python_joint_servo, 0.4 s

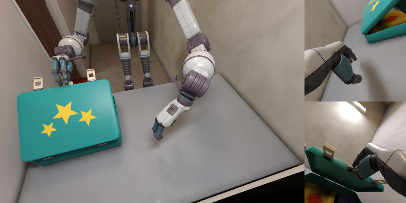R joints -9 25 19 130 35 -10 -2, 561 -390 252, 87 5 -49, 49 2 87, 3, tips 21 45 153, 30 68 154, 6 69 154. L joints 65 19 -42 74 60 -71 -29, 820 25 117, -1 1 -100, -49 87 1, 63, tips 21 -16 153, 30 -99 155, 5 -99 154. Torso joints 523. Base. Camera 1122 -112 690, -63 15 -76, 22 98 2
right.servo_j([-0.164, 0.437, 0.338, 2.269, 0.610, -0.170, -0.042])
right.gripper.move(0.003)
right.move_thumb(0.021, 0.045, 0.153)
right.move_index(0.030, 0.068, 0.154)
right.move_middle(0.006, 0.069, 0.154)
left.servo_j([1.131, 0.337, -0.733, 1.299, 1.051, -1.232, -0.511])
left.gripper.move(0.063)
left.move_thumb(0.021, -0.016, 0.153)
left.move_index(0.030, -0.099, 0.155)
left.move_middle(0.005, -0.099, 0.154)
torso.move(0.523)
base.move(0.000, 0.000, 0.000)

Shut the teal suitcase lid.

right.servo_j([-0.221, 0.454, 0.301, 2.221, 0.611, 0.010, -0.058])
right.gripper.move(0.000)
right.move_thumb(0.023, 0.058, 0.149)
right.move_index(0.030, 0.060, 0.152)
right.move_middle(0.006, 0.066, 0.153)
left.gripper.move(0.062)
left.move_index(0.030, -0.100, 0.154)
